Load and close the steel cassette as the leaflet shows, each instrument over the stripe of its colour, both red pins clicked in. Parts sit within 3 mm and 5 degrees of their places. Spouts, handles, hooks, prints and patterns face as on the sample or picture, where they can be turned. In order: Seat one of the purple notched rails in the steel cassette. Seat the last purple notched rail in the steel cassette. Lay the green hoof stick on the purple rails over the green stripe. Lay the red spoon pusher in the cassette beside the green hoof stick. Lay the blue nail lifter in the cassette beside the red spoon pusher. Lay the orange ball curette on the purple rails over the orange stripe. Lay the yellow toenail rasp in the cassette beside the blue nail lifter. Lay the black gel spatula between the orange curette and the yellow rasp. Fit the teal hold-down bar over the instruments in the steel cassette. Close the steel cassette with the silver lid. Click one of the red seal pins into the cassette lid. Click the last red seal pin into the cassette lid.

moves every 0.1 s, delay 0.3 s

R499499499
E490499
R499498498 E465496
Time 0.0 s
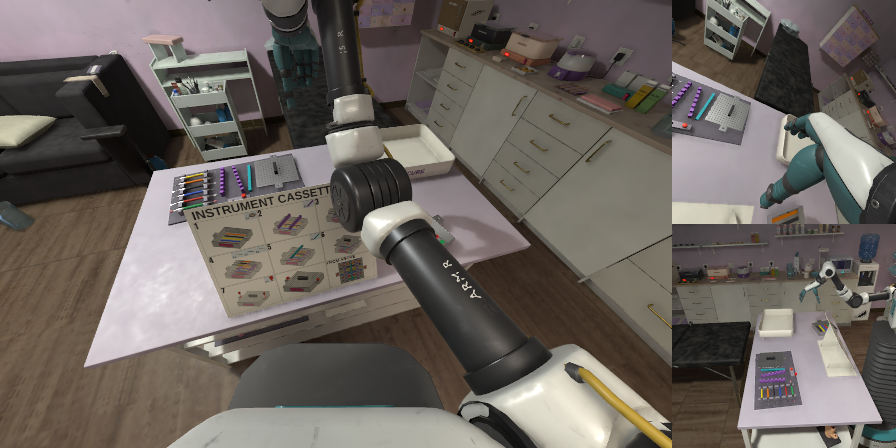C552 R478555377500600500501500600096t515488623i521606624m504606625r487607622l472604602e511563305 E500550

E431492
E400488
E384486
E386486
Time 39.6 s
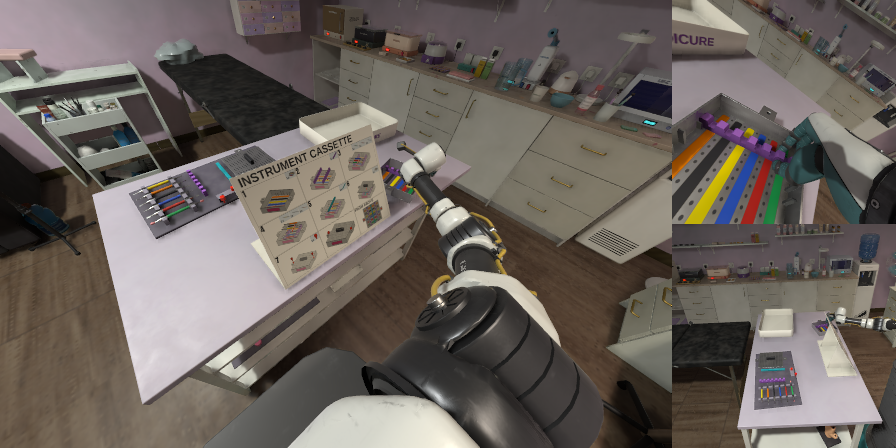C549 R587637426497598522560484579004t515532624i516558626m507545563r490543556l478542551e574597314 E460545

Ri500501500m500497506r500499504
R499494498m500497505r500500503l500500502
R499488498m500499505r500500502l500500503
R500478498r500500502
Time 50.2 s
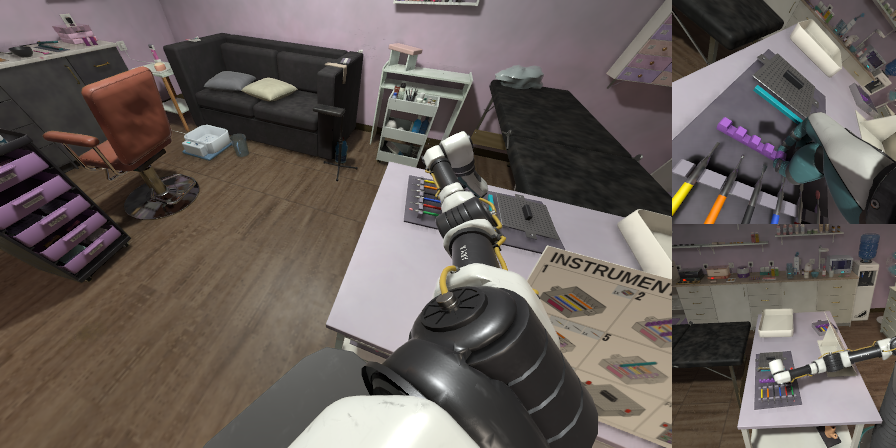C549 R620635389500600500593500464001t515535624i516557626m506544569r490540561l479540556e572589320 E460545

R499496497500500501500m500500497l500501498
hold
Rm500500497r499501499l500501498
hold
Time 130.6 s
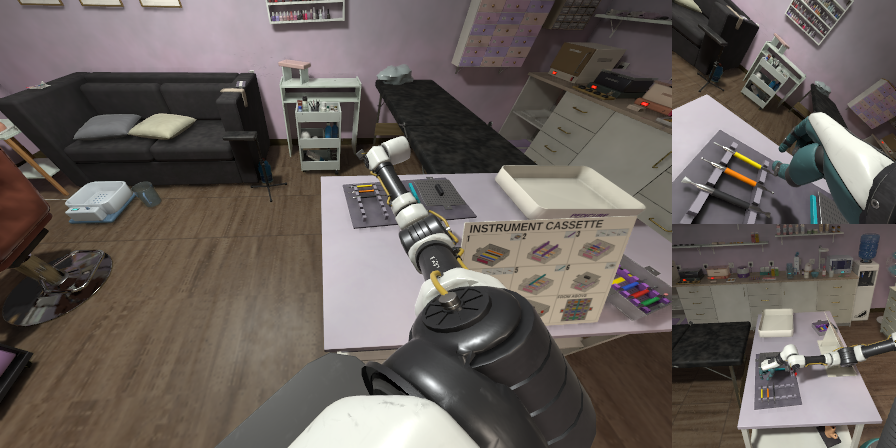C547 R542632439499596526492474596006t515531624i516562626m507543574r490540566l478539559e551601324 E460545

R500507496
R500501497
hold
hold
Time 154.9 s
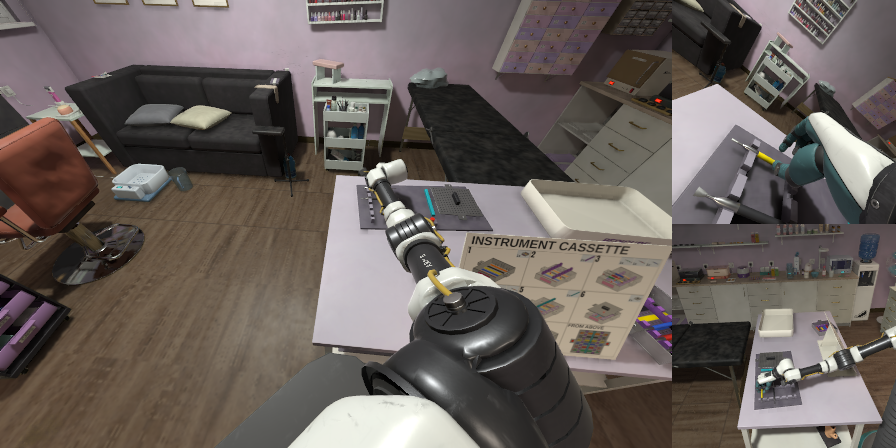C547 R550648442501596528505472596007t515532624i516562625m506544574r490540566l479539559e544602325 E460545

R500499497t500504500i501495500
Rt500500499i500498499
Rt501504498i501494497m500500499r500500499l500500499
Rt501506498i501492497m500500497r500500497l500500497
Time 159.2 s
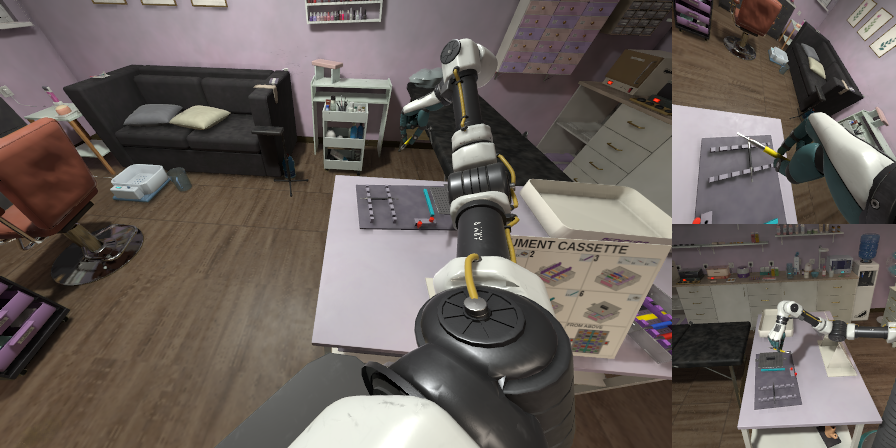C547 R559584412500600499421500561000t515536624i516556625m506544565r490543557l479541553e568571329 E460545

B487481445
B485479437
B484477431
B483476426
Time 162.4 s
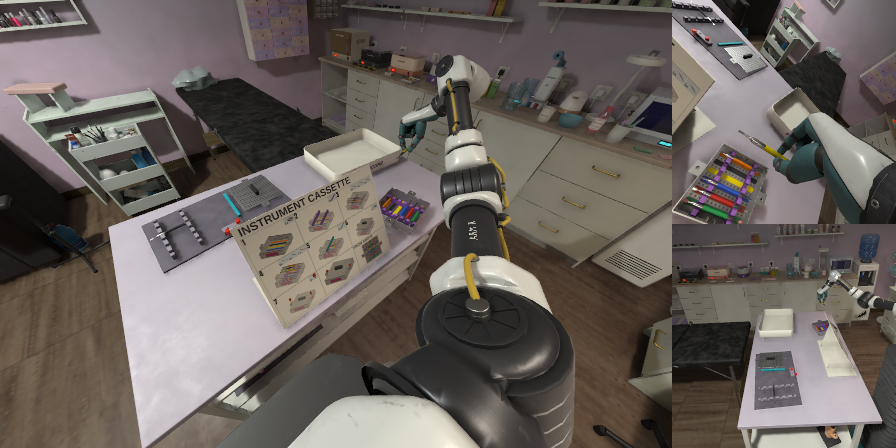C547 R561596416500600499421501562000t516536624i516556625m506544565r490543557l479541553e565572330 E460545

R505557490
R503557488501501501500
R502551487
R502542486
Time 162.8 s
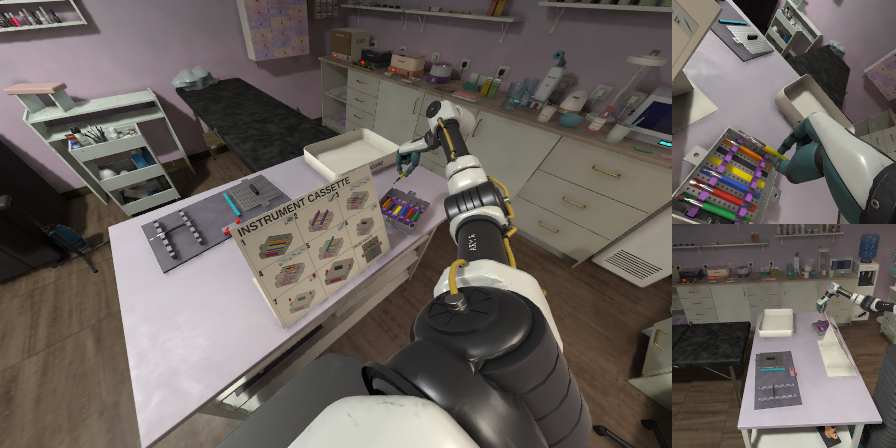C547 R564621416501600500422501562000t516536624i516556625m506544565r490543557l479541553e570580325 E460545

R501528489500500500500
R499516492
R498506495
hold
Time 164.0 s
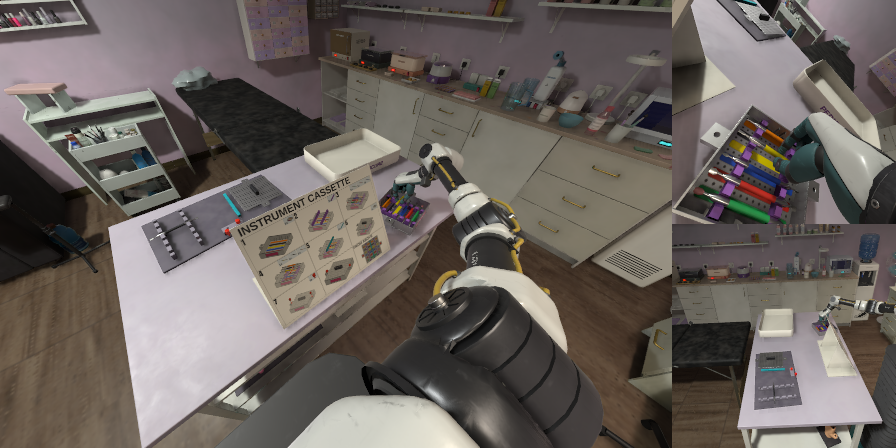C547 R565644411500600500422500563000t516536624i516556625m506544565r490543557l479541553e576588318 E460545

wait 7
R499504497
R499510496501500499500t500507498
R498516497
R499517497
R499514498
R499508498
R499502497
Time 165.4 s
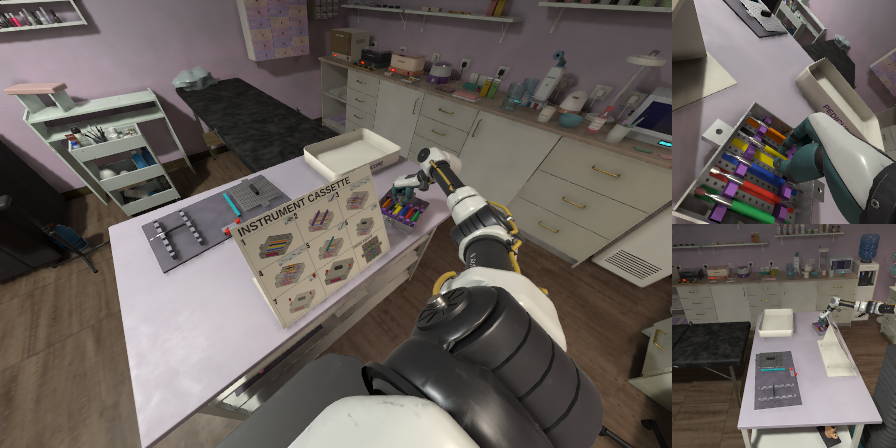C547 R565649411501600501422500562000t516537624i516556625m506544565r490543557l479541553e575590318 E460545

hold
hold
hold
hold
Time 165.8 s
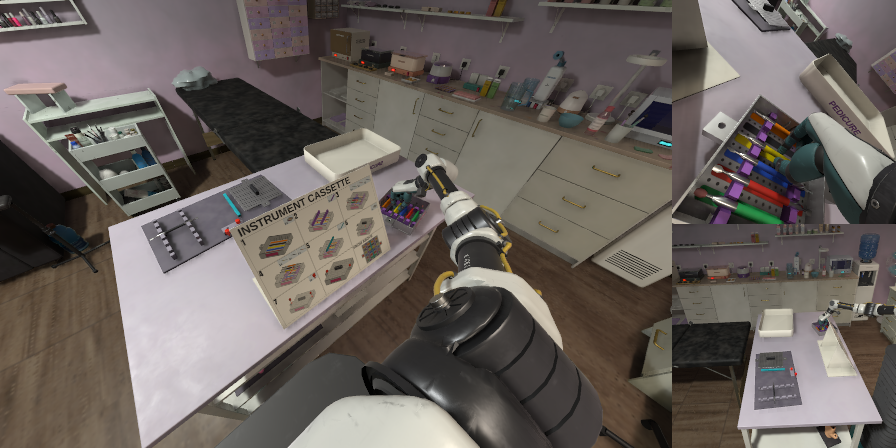C547 R565654410501600501422500563000t515537624i516556625m506544565r490543557l479541553e572592319 E460545

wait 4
R499498498t500503499i500497499
Rt500499500i500499500
Rt500498500i500502500
Rt500498500i500503500
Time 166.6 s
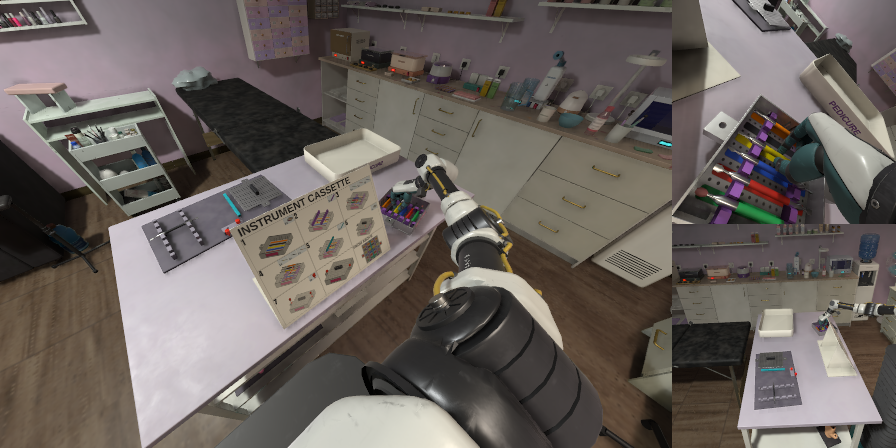C547 R565654410501600501422500563000t515537624i516556625m506544565r490543557l479541553e572592319 E460545

hold
Rm500500501r500500501l500500501
R500494497m500498503r500498503l500499502
R500488497t500499500i500501500m500497504r500498504
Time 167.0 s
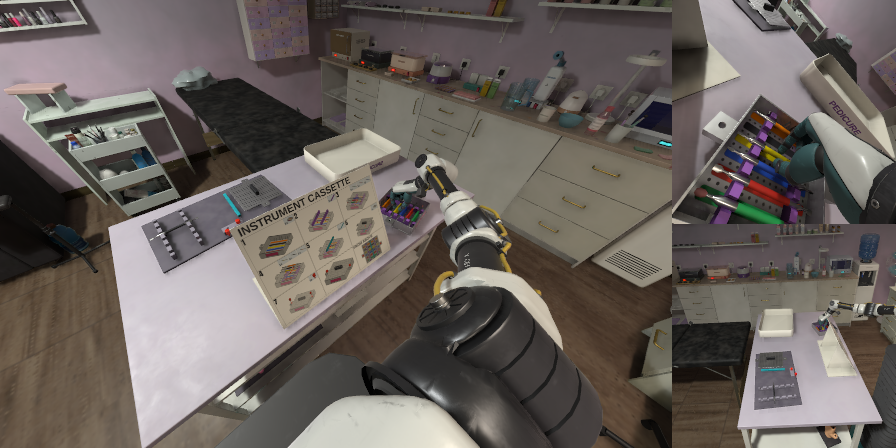C547 R565654411501600501422500563002t515534624i516558625m506544565r490543557l479541553e572592319 E460545

R499478498m500500507r500498504l501498503
R499467499r500498503l501498503
R494456502t500498500i499502500m500501504r500499503
R486447506500501499500l500500502
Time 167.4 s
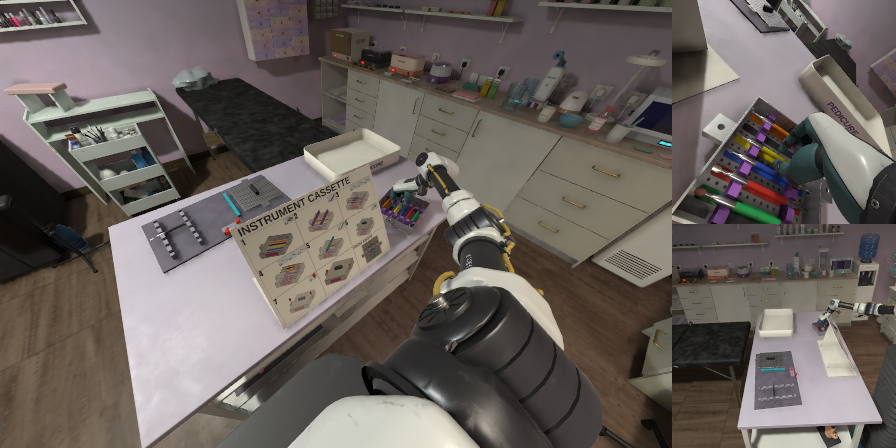C547 R565651411501600501422500562002t515534624i516560625m506542568r490541561l479540555e573591319 E460545

R474443510499503499500m500500502r500500502
R463444510500505500500
R456453506501506502500r500501501l500501501
R456465500503507504500r499501501
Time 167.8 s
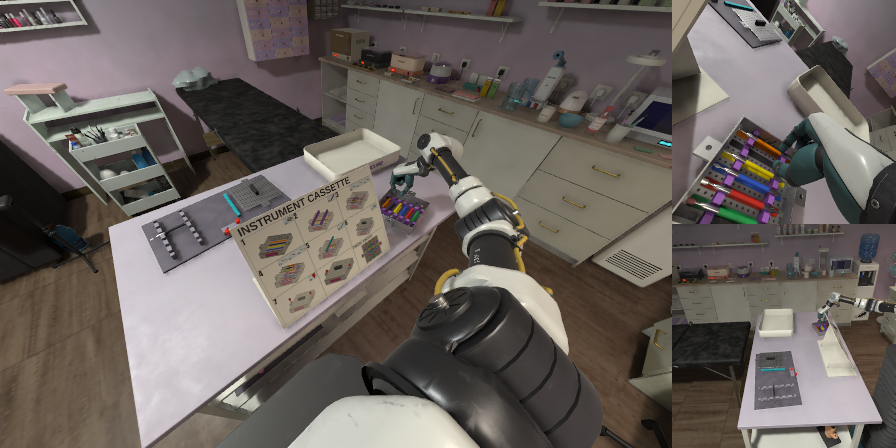C547 R561633413502600501423501563005t515532624i515561625m506543573r491539564l479538558e576586319 E460545

R462478495504507505500l500501501
R475490491504505504500l500500501
R486497491502503503500
R495499494
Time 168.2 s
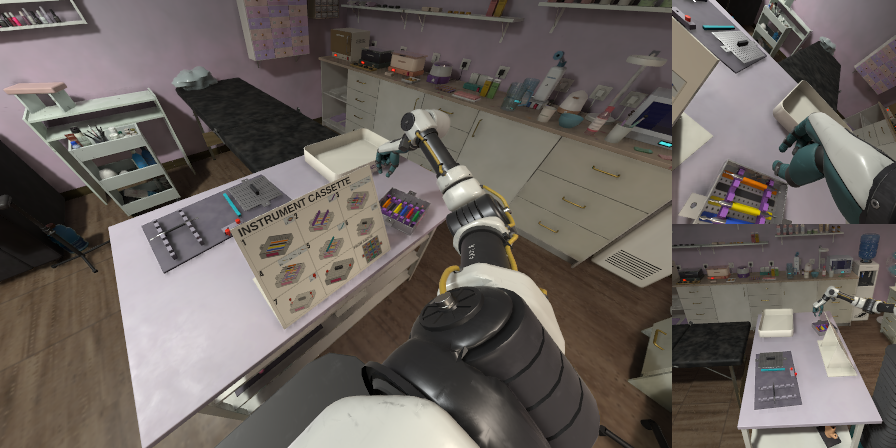C547 R546617416500600502428498569006t515532624i515562625m506543575r490540565l479539559e573585322 E460545

hold
hold
R499498498
hold
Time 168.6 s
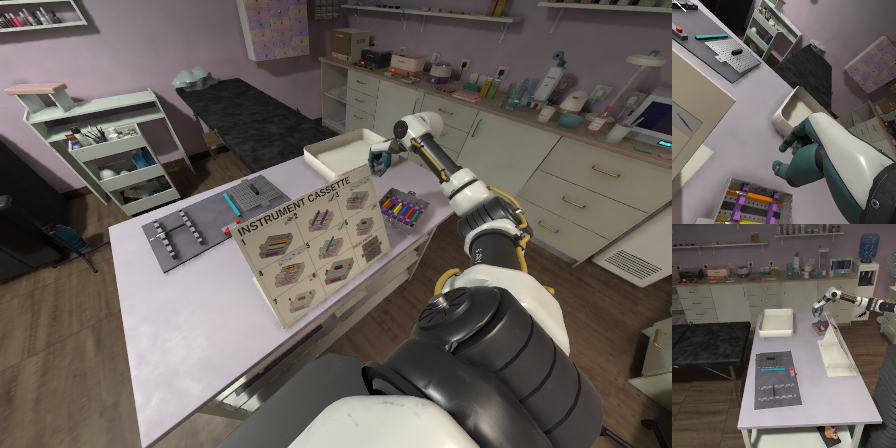C547 R539615414496600506432493573006t515532624i515562625m506543575r490540566l479539560e577585319 E460545

B500501501
B502505509
B506514524
B510525541
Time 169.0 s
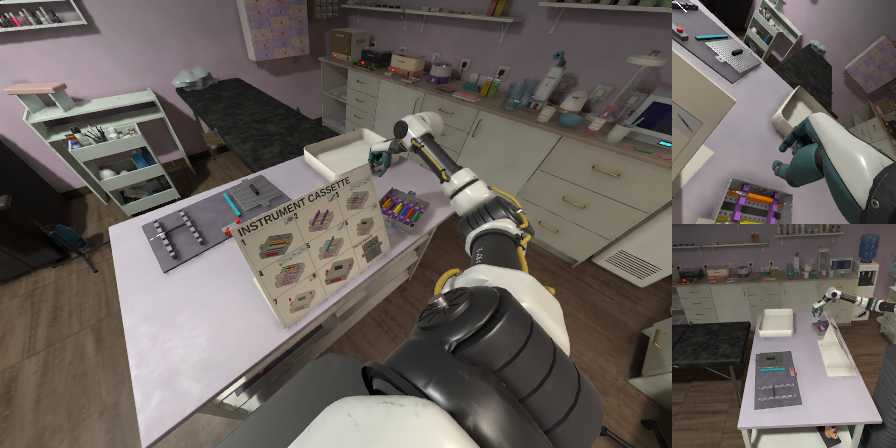C547 R539615414496600505432493573006t515532624i515562625m506543575r490540566l479539560e578584319 E460545

B513534555
B515539563
B516541567
B515539564
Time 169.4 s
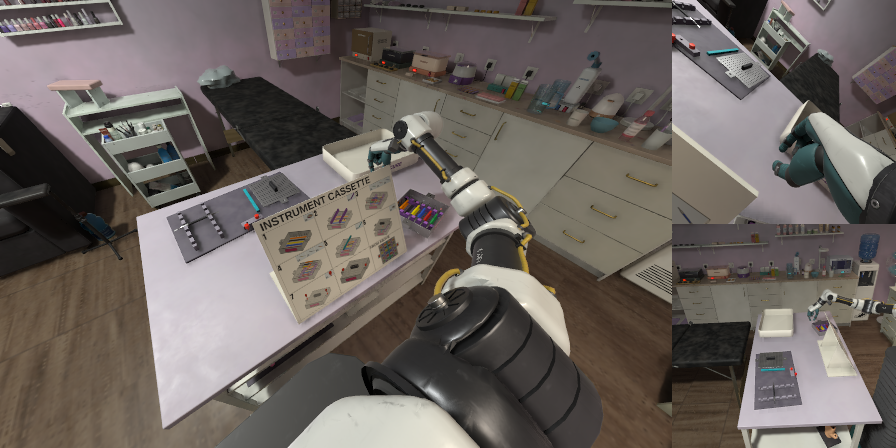C547 R537615413495600505432493573006t515532624i515562625m506543575r490540566l479539560e579584317 E460545

B513535559
B511528548
B508520533
B504509515
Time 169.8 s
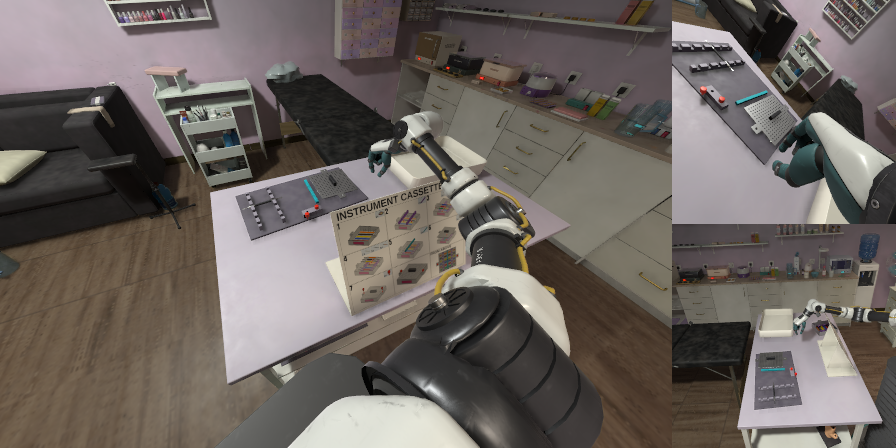C547 R539615414496600505431493572006t515532624i515562625m506543575r490540566l479539560e583584317 E460545

R502499499
hold
hold
hold
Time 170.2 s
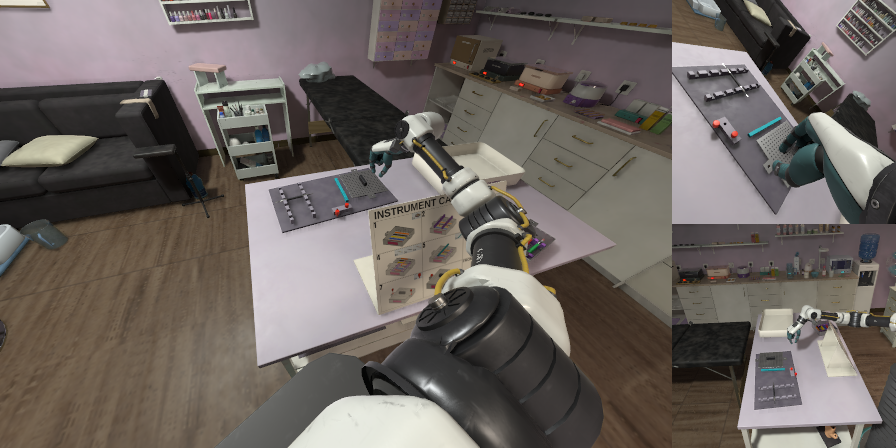C547 R540615414496600505432493573006t515532624i515562625m506543575r490540566l479539560e580584319 E460545

hold
hold
hold
hold
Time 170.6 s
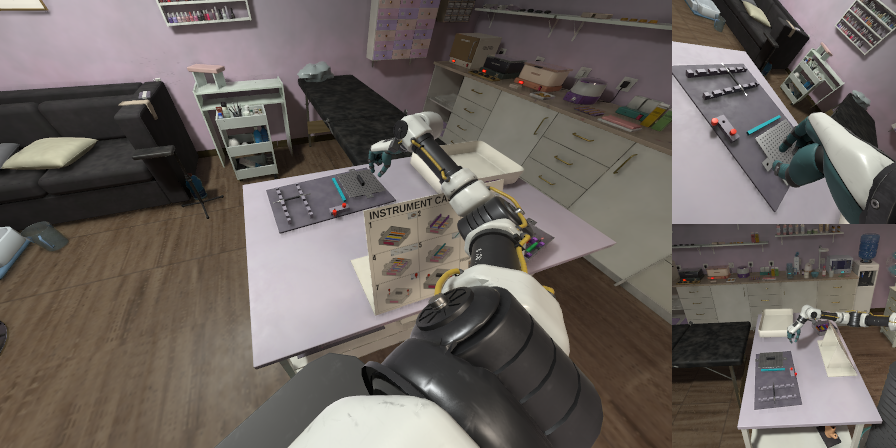C547 R538615414495600505432493573006t515532624i515562625m506543575r490540566l479539560e577585319 E460545

hold
hold
R498491499
R497483501
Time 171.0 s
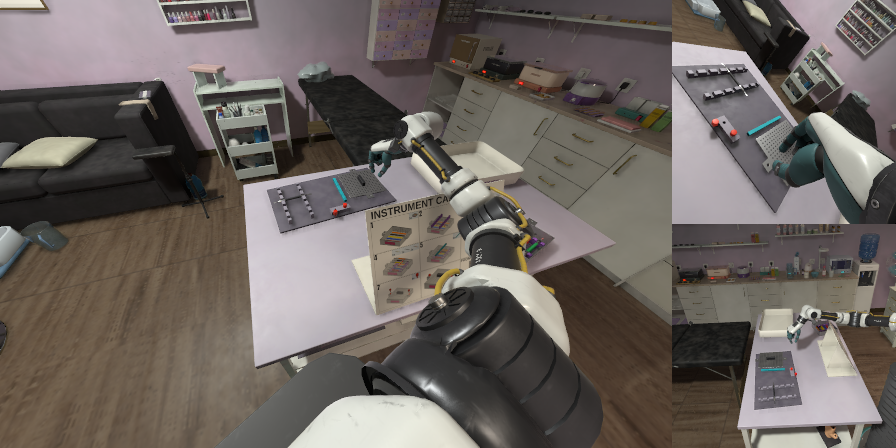C547 R539615414496600505432493573006t515532624i515562625m506543575r490540566l479539560e578585319 E460545

R494469504501501500500
R492457506
R488446508501501500500
R485439509501502501500
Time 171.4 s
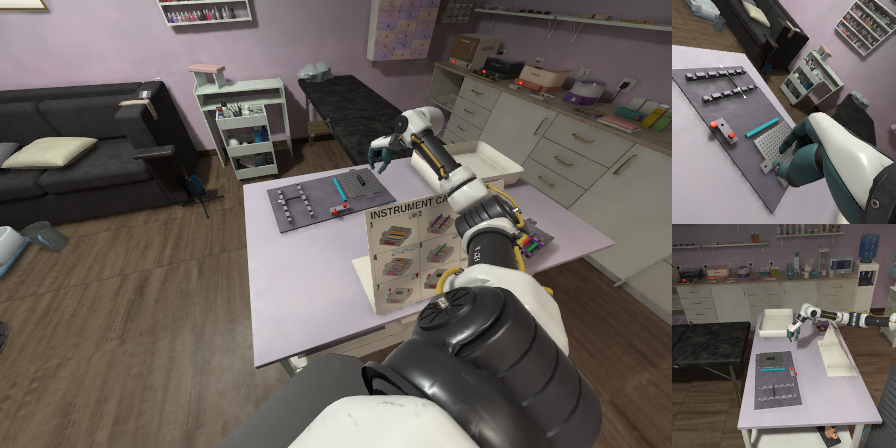C547 R538611415496600506432493573006t515532624i515562625m506543575r490540566l479539560e576584320 E460545

R481436508501503501500
R479436507501503500500
R476437505502503500500
R473438503502503501500
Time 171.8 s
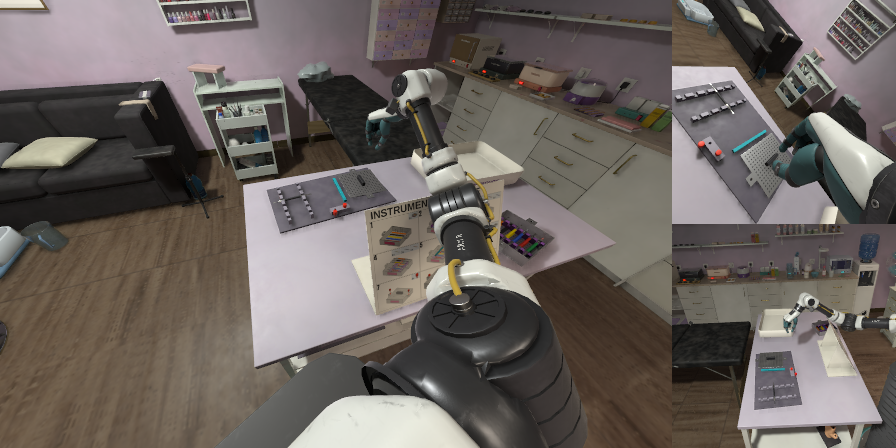C547 R533589419494600507434491574006t515532624i515562625m506543575r490540566l479539560e563583328 E460545

R468441501503504501500
R463444499503505501500
R455452496503506501500
R448462493504507502500
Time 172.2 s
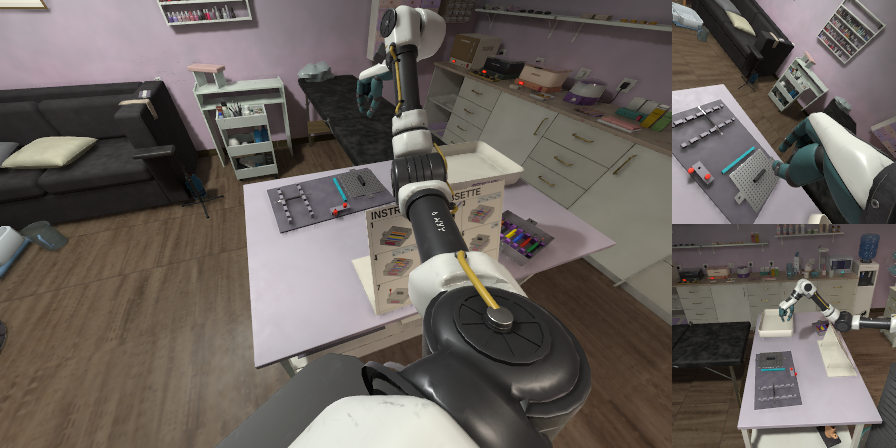C547 R523564422494599509437489577006t515532624i515562625m506543575r490540566l479539560e541570337 E460545

R442479490504508502500
R439495487504509503500
R442515487504509503500
R447530488504508503500
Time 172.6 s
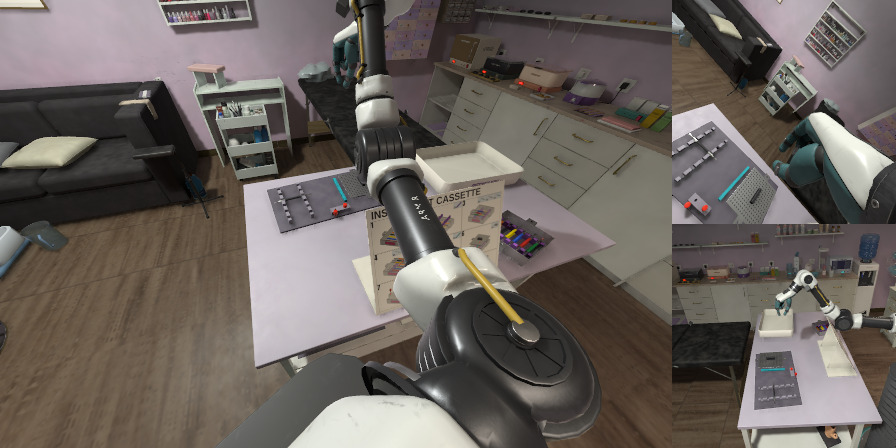C547 R504547421492599514444484582006t515532624i515562625m506543575r490540566l479539560e522557339 E460545

R454543490503507502500
R461549491502506502500
R467554493502505502500
R472556495502504501500
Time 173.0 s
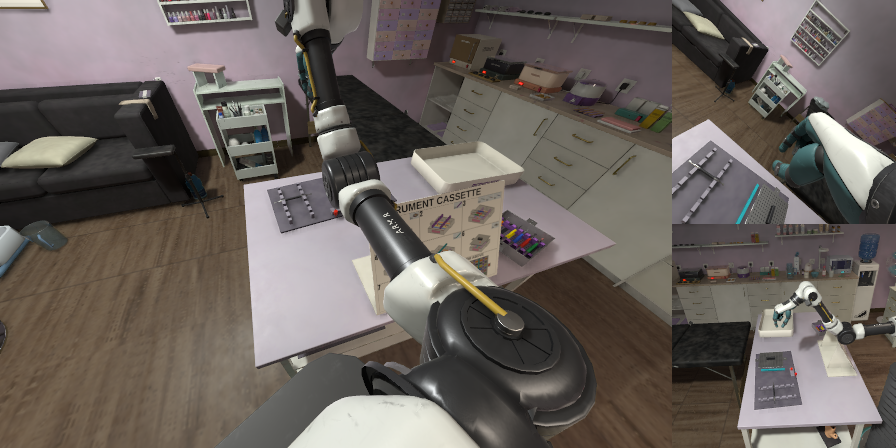C547 R481555417491597521456478587006t515532624i515562625m506543575r490540566l479539560e508568335 E460545

R477560498501504501500
R480561500501503501500
R484561502501503501500
R487563503
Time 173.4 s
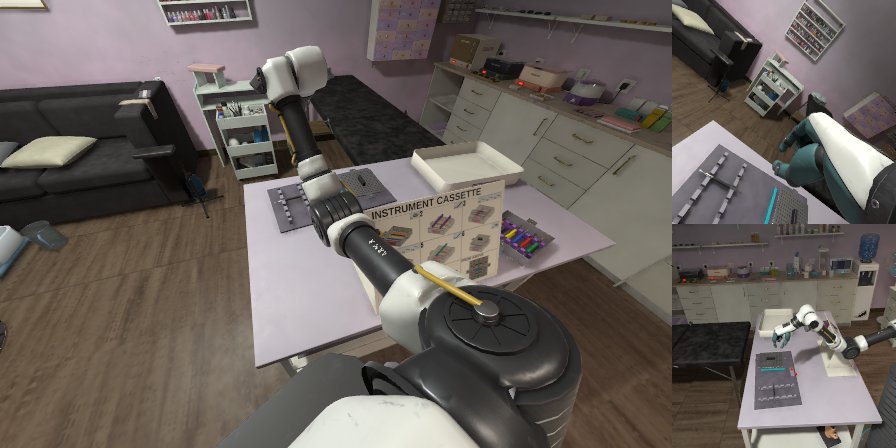C547 R469575416491597524462475589006t515532624i515562625m506543575r490540566l479539560e502588328 E460545

R491562505501502500500
R493564506
R495562508501501500500
R498562509
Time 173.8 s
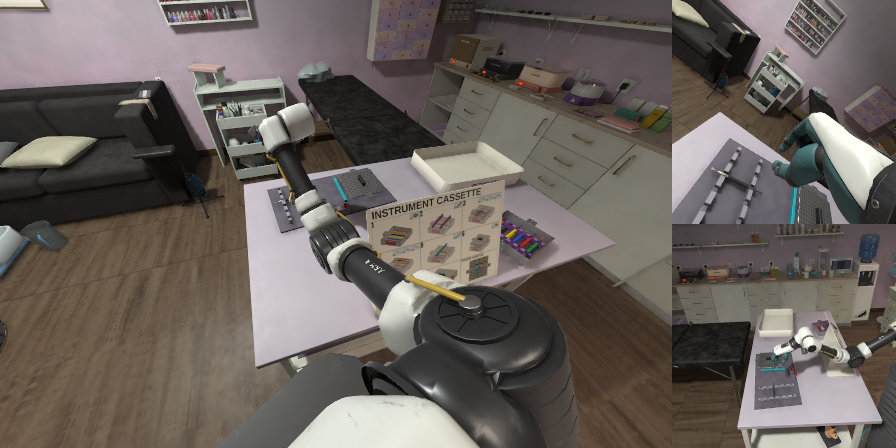C547 R461604418491596525466473590006t515532624i515562625m506543575r490540566l479539560e502601320 E460545

R500555510
R501548508
R501532506
R501520503
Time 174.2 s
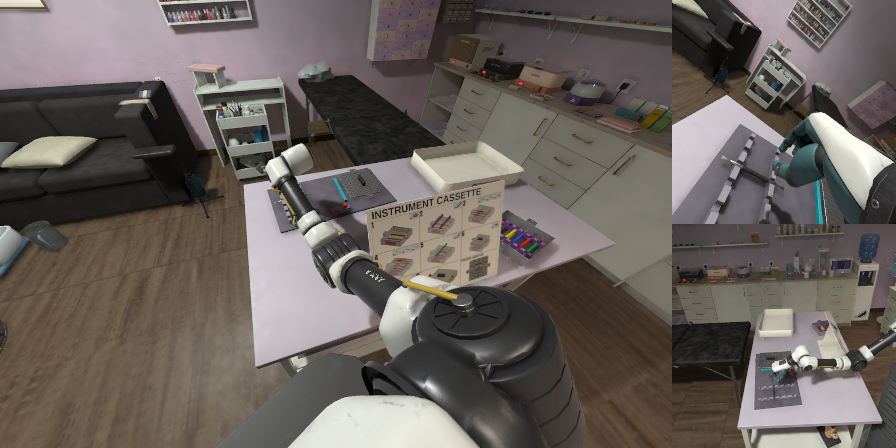C547 R460628421491596525467473590006t515532624i515562625m506543575r490540566l479539560e503608316 E460545

R500506501
R501501499
hold
hold
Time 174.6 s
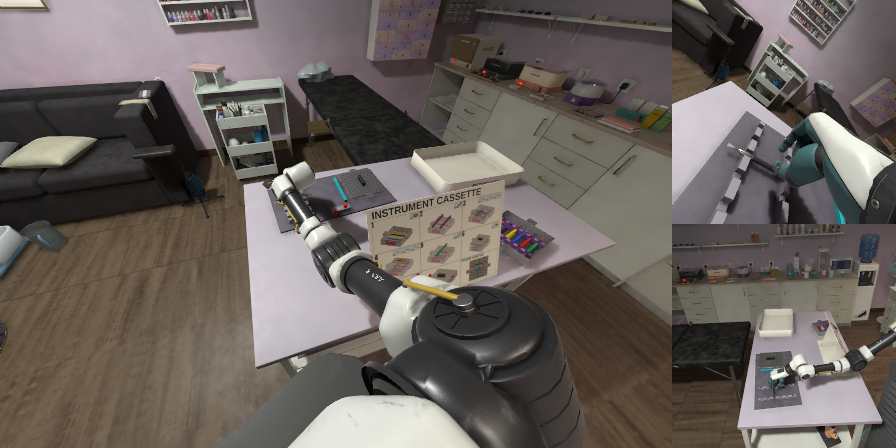C547 R460644425491596526467473590006t515532624i515562625m506543575r490540566l479539560e503608316 E460545

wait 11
R500498499
hold
hold
hold
R500503499
R500510499
R500515499
R499517498t500504500i501495500
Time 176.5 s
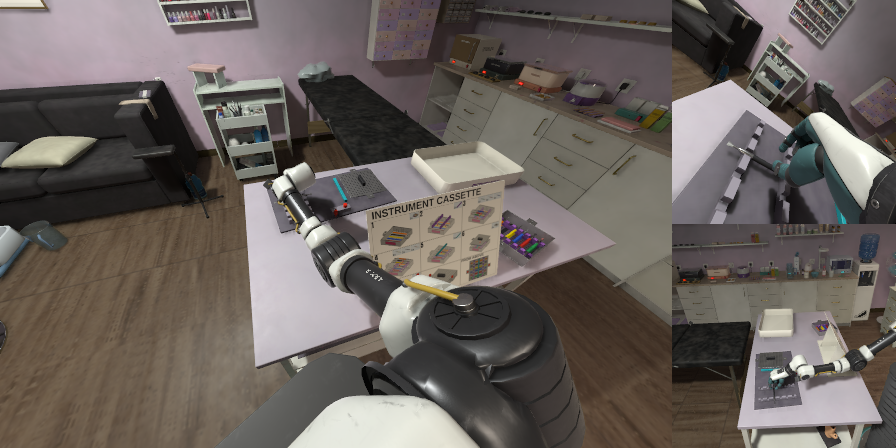C547 R460645425491596526467473590006t515532624i515562625m506543575r490540566l479539560e503607316 E460545

R499514498
R500509498t500504500i501495500
Rt500504500i500495500
Rt500498500i500495500
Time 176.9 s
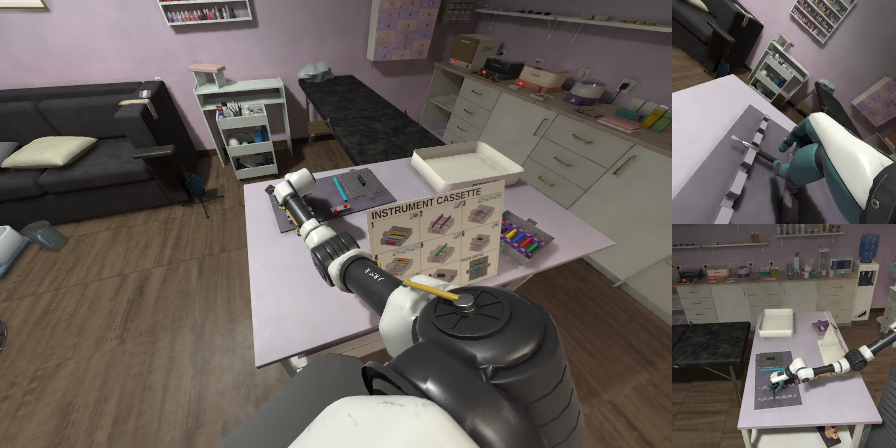C547 R460651425491596526467473590005t515532624i515561626m506543575r490540566l479539560e502607316 E460545

Rt500502499i500496498m500500499
Rt500507498i501493497m500500497r500500497l501500498
R500499498t501508498i501495497
R500495498t501508498i501494498m500500497l501500497
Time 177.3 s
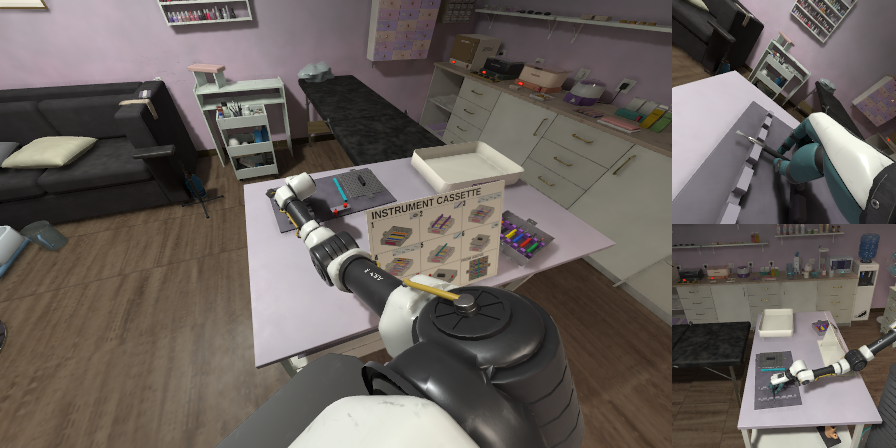C547 R460653425491596526467473590000t515535624i516556626m506543575r490540566l479539560e502607317 E460545

R500488498i501493498m500500497r500500497l501500497
R500476497m500500497
R500464495m500500497r500500497l500500498
R500452492
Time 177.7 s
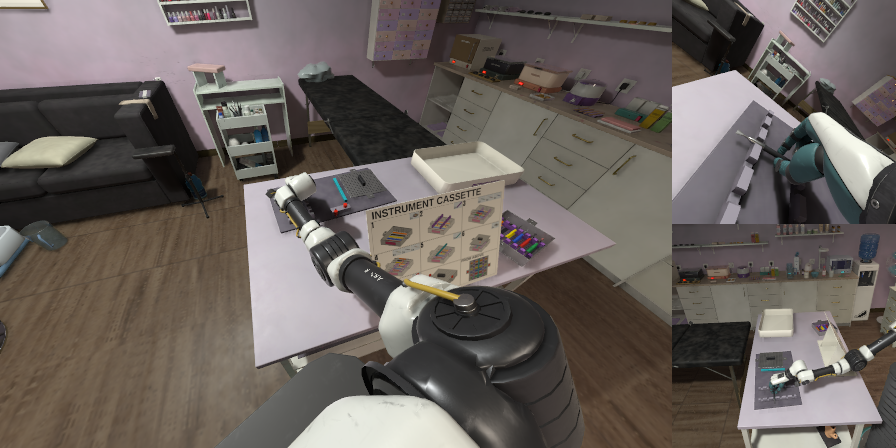C547 R460653425491596526467473590000t515536624i516556625m506543572r490540563l479539557e502607316 E460545

R501440491m500500497r500501498l500501498
R502431490
R504429490
R506428491499499500500m500501498r500501498l500501499
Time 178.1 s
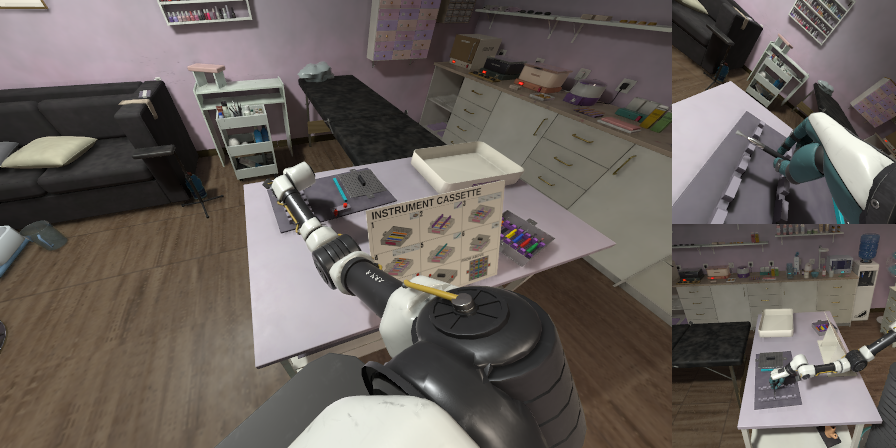C547 R460641424491596526467473590000t515536624i516556626m507543568r490540560l479539555e503609316 E460545

R508430491
R510430492498499500500
R513430493498498499500
R516431495498498499500
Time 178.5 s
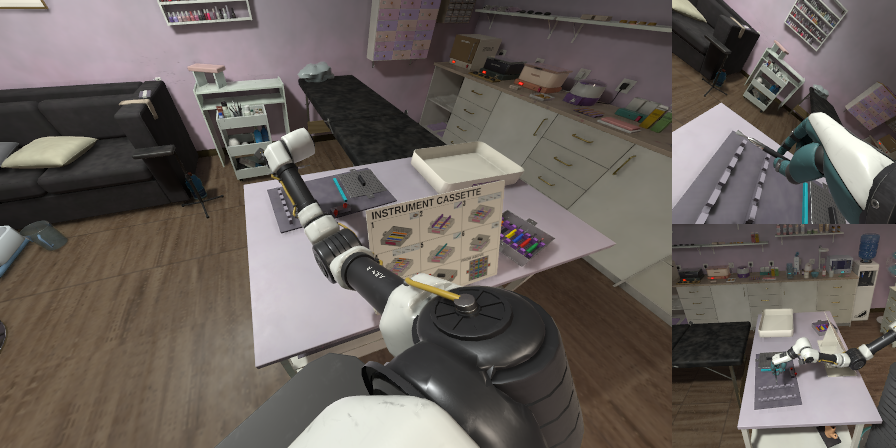C547 R462613420491596526467473590000t515536624i516556625m507544566r490541559l479540553e503605319 E460545

R519432495498497499500
R524433497498497499500
R529435499497496499500
R535439501496496498500
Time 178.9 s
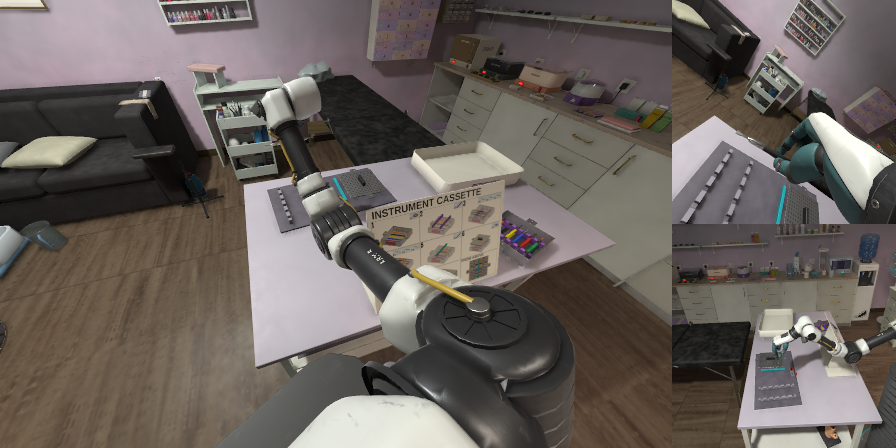C547 R467585418491597523465475590000t515536624i516556625m507545565r490541558l478541552e502593326 E460545

R543444503496494498500
R550457506496492498500
R559472509497491498500
R562492510497490498500
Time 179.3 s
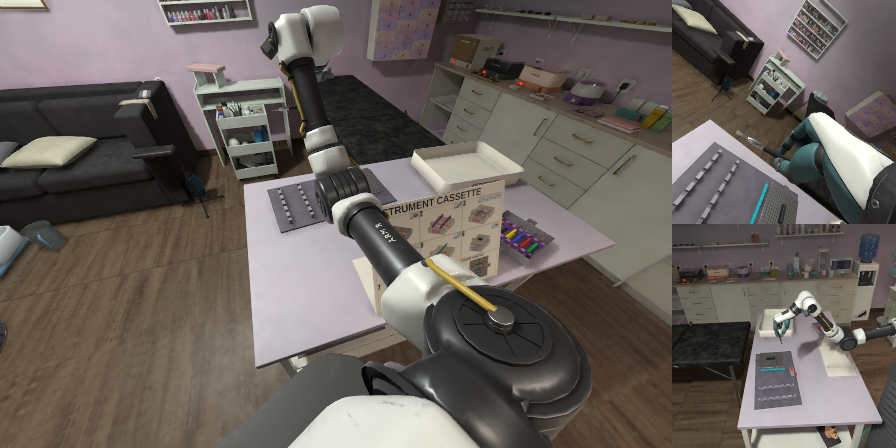C547 R479559418491598518460480589000t515536624i516556625m507545565r490541558l478541552e505573333 E460545

R562511510498489498500
R556529508498489499500
R549544505499490499500
R540553501499491499500
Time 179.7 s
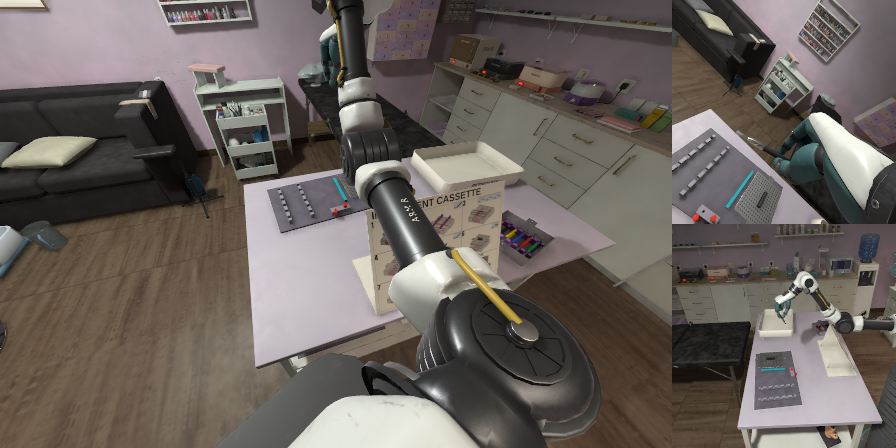C547 R502548421492599512448486584000t515536624i516556626m507545565r490541557l478541552e518557338 E460545

R531558497500493499500
R524562494500494500500
R517563491500496500500
R511561489500497500500
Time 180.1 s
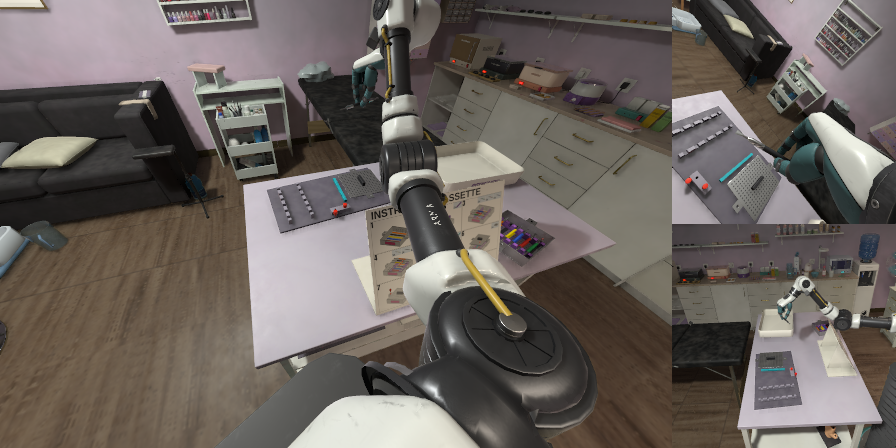C547 R522564423493599509436488576000t515536624i516556626m507545565r490541557l478541552e536566338 E460545

R505557487
R502545488
R500531491
R499515495
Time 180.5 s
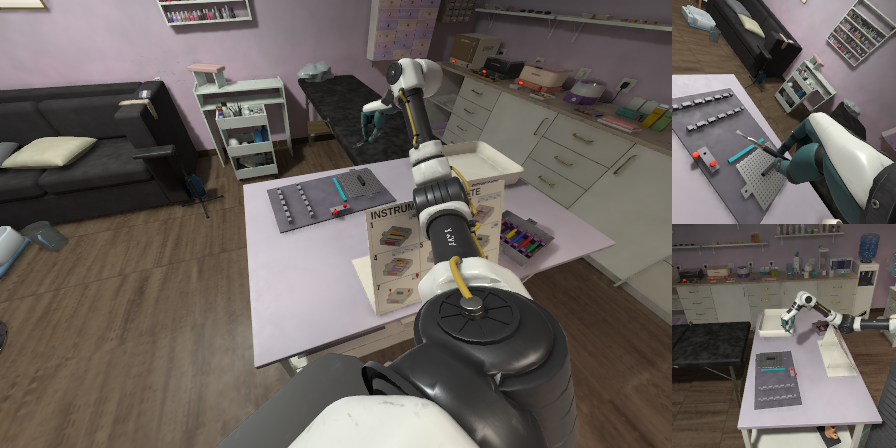C547 R530591421493599508431489572000t515536624i516556626m507545565r490541557l478541552e557583330 E460545

R499506497
hold
R500498498
hold
